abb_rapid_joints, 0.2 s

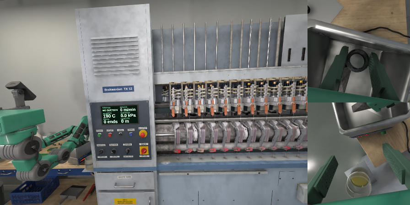R joints -2 13 58 50 138 151 -125, 565 -138 1166, 10 32 -94, 96 -27 1, 89. L joints -22 47 18 33 152 86 -19, 711 -40 1054, 42 -12 -90, -27 -96 0, 39. Torso joints 419. Base. Camera -521 -989 1683, 99 9 -13, 9 -100 -4
T_ROB_R: MoveAbsJ [-2.1,13.4,58.1,50.2,137.9,150.8,-125.2], vmax, fine, tool0;
T_ROB_R: g_MoveTo 89.1;
T_ROB_L: MoveAbsJ [-22.1,47.0,18.3,32.8,151.9,86.2,-18.7], vmax, fine, tool0;
T_ROB_L: g_MoveTo 38.5;
Set_torso [418.6];
Set_base [0.0,0.0,0.0];

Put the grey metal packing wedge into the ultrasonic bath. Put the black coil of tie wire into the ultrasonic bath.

T_ROB_L: MoveAbsJ [-22.1,47.2,15.4,31.9,153.6,81.6,-16.8], vmax, fine, tool0;
T_ROB_L: g_MoveTo 29.4;
Set_base [-0.1,-0.2,0.0];
